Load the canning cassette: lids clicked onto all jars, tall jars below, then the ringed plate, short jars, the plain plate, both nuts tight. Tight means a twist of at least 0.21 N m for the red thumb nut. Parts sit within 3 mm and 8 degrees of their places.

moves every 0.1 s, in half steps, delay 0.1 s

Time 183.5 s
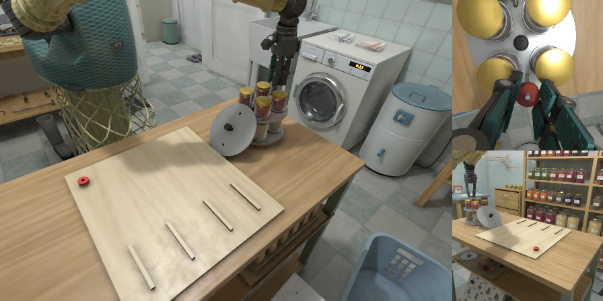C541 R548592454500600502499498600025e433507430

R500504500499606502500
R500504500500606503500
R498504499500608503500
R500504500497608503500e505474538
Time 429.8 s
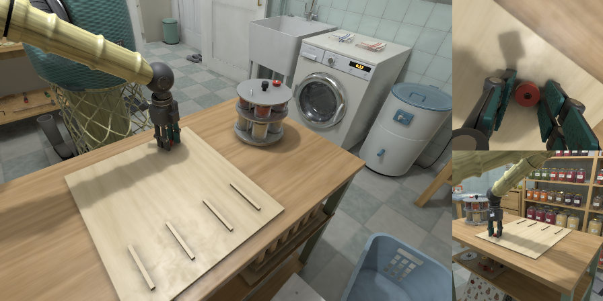C541 R454636418500600500553500585035e363513373

hold
hold
R502496501
R502474501e490494499
R502448501e480482502
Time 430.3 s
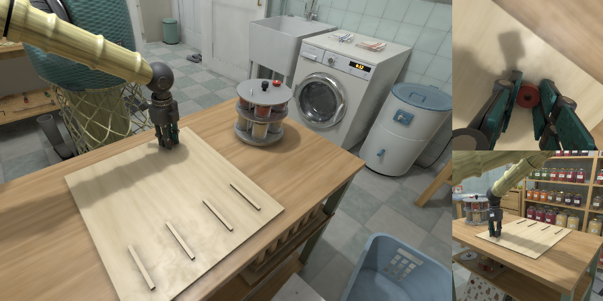C541 R454635418500600500553500585026e363512373

R509420502500492500500e478470508
R517406504499482502500e481464510
R526414506499472502500
R533432507499466502500
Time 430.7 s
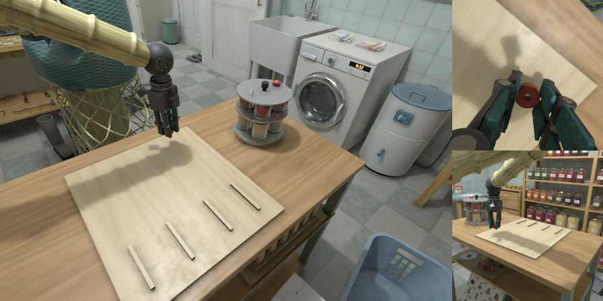C541 R457618419500600500544500590026e359506375

R538452508502462501500
R538464508502462501500
R538472508500462500500
R538476508498462499500
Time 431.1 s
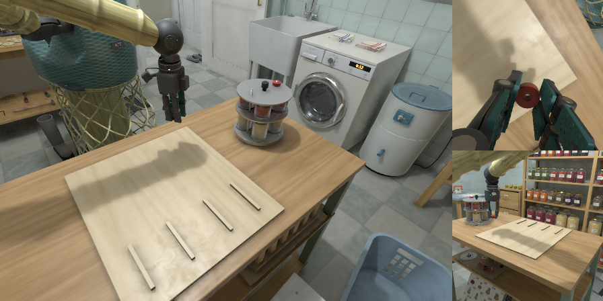C541 R465608420499600500518500598026e363504377

R535480508500462500500
R535482508500462500500
R535484508500462500500
R538484508501464498500
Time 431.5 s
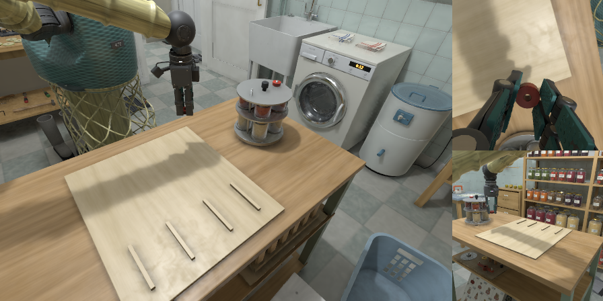C541 R473603422499600500489500599026e369505379

R538484508501464498500
R538484508498462499500
R536486510498462499500
R536486510500462500500
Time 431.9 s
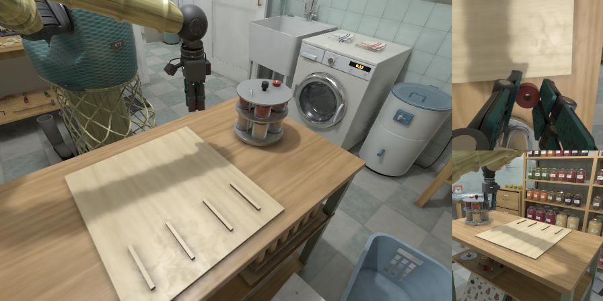C541 R481600423500600500461500592026e376506381

R536484507500462500500
R536484507500462500500
R538486508500464500500
R536486510500464500500
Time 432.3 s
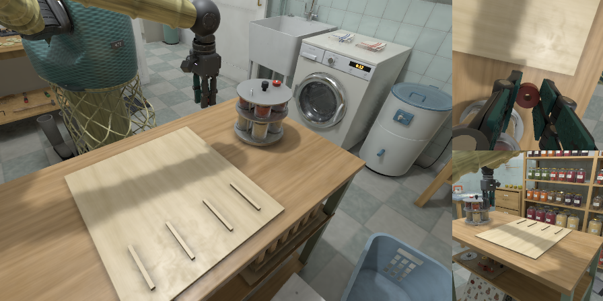C541 R489597425499600500436499577026e382508383

R535484508500462500500
R536484507500462497500
R536486507498462499500
R536484507500462500500
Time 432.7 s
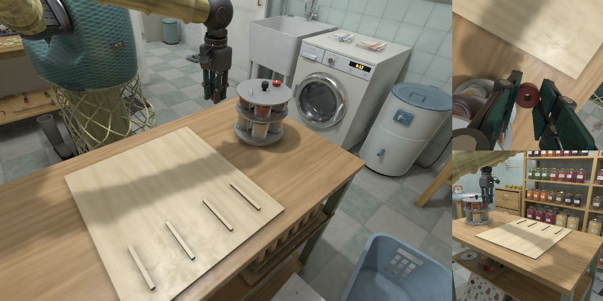C541 R497594426500600500417500556026e388509385

R536484510500462500500
R536484510500464500500
R538484508498462499500
R536486507498462499500
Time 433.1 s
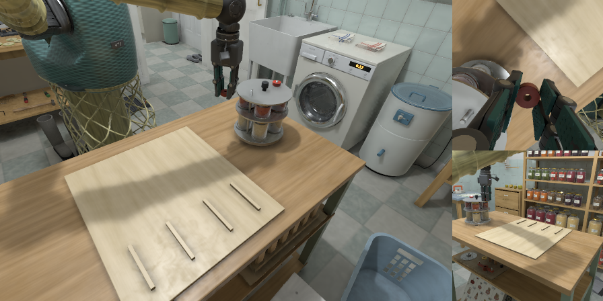C541 R505590428499600500405499531026e395511388

R535486508500462500500
R536484510500462500500
R538484508500464500500
R536484507501464498500
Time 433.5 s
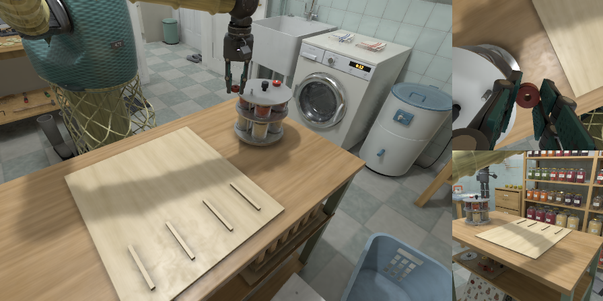C541 R513587430499600500400499502026e401513391

R536486507500462497500
R535486508498462499500
R536484510500462500500
R535486508500464500500
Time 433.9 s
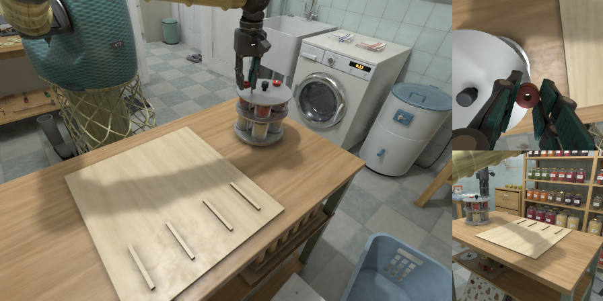C541 R520584431500600500404500473026e408515395

R528490508500472500500
R517490504498480499500
R509494502498490499500
R503498503
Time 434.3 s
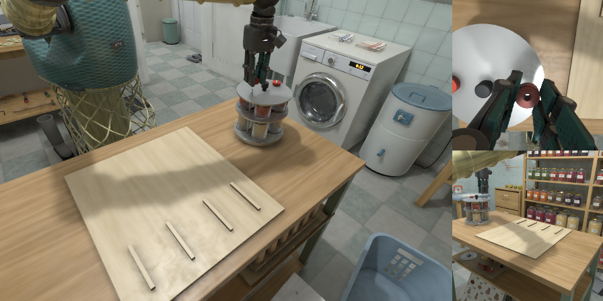C541 R526582432500600500410500455026e411516398

hold
hold
R495510509
R493522518
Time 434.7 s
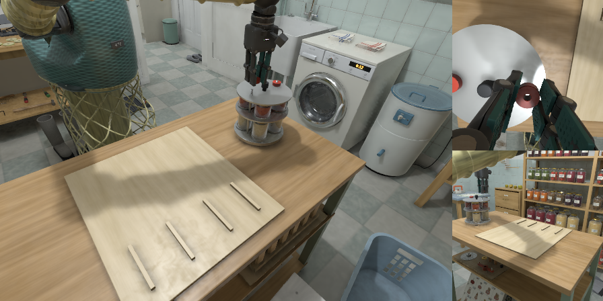C541 R526582433500600500411500455026e411516398

R494528516
R495526509
R496516505
R499506502
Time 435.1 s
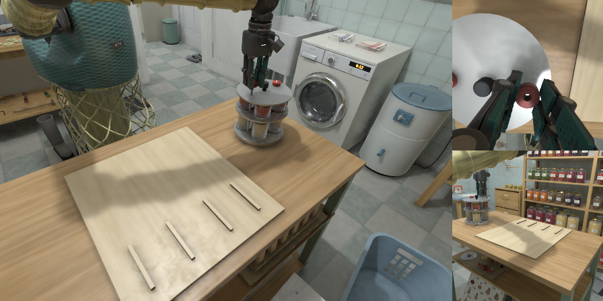C541 R525587435500600500411499455026e411518397

hold
hold
R502502501
R500506500
R499510502
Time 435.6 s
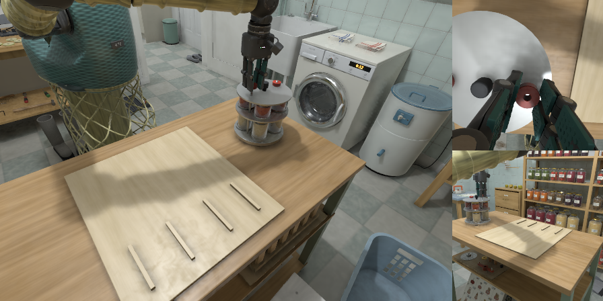C541 R525588435500600500411500455026e412518397

R499512502
R500512500
R500510500
R500510500
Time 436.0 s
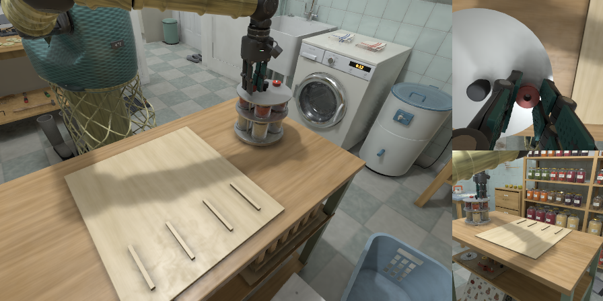C541 R525591435500600500411500455026e412519397

R502510501
R502510501
R502512501
R500500500500500500500
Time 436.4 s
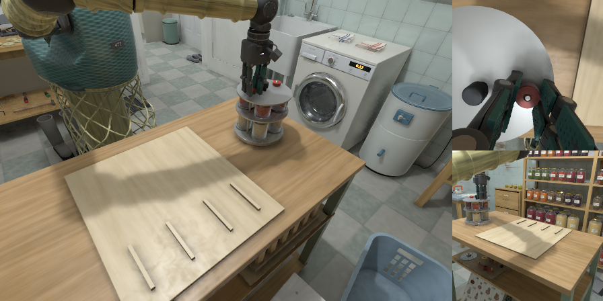C541 R524593435500600500411499455026e412520397

R502500501
hold
hold
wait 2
R502500501501506498500
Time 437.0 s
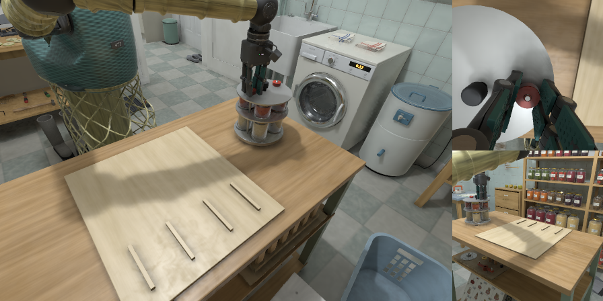C541 R524593435499600500411499455026e412520397

R502500501501542498500
R502502501500582500500
R502502501500600500500
R502502501500602500500
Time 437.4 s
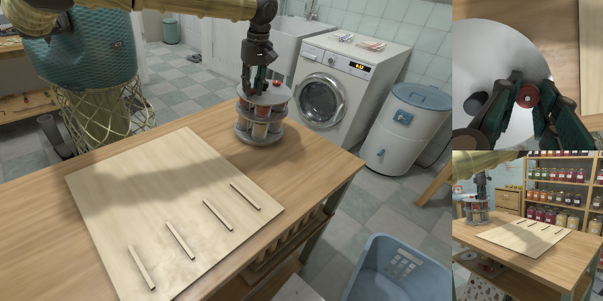C541 R524593435500600500400500494026e412517398

R502502501500602500500
R502502501500602500500
R502502501500604500500
R502502501500604500500
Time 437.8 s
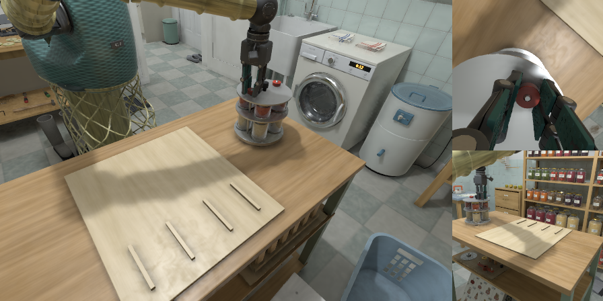C541 R524593435500600500425500566026e412512401

R502502501500602500500
R502502501500602500500
R502504501500602500500
R502504501500602500500
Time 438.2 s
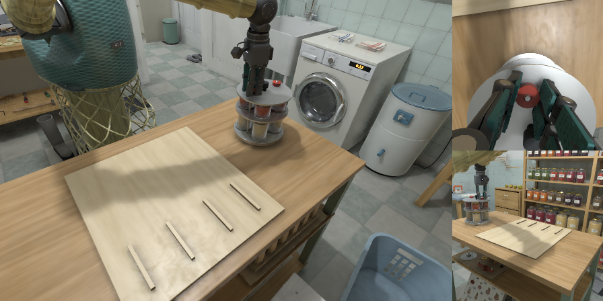C541 R524593435500600500492500600026e412505404

R502504501500602500500
R502504501500602500500
R502504501500602500500e507464532
R502504501500602500500
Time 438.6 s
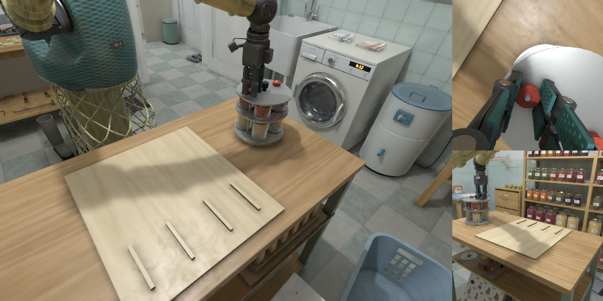C541 R525593435500600500564500577026e413498410

R502504501499602502500
R502504501500602500500
R502504501500602500500
R500504500500604500500
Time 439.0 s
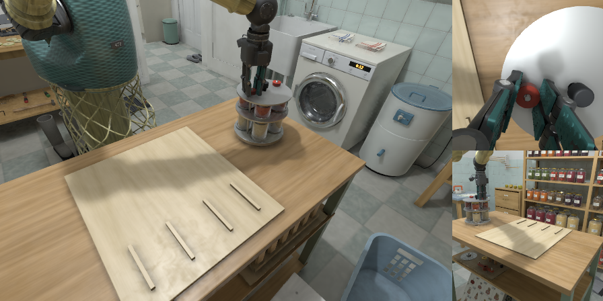C541 R525593435500600500599500511025e414491417

R500504500499604502500
R500504500499598502500e513468550
R502504501499582502500
R502504501500562500500
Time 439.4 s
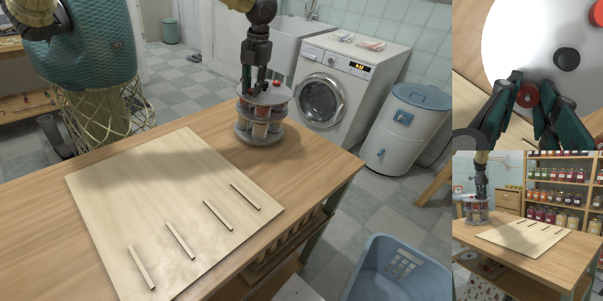C541 R525593436500600500580500440025e416484426

R501504498500534500500
hold
hold
R500500500500500500500
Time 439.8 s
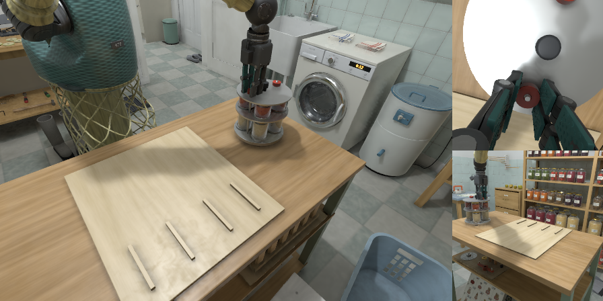C541 R525593436500600500565500424025e416483428

hold
hold
hold
R500500500500498500510
